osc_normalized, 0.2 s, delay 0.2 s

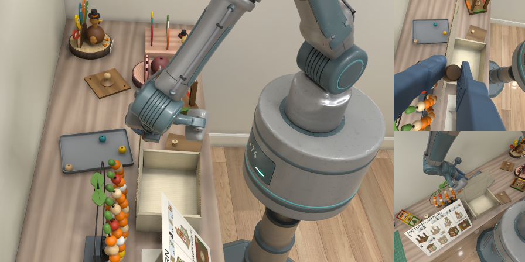R 461 -20 404, -18 -55 -82, -91 41 -8, 21. Base. Camera 734 757 1218, -32 -64 -70, -93 35 10

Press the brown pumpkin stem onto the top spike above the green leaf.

[0.250, 0.136, -0.028, 0.052, 0.040, -0.068, 1.00, 0.000, 0.000, 0.000]
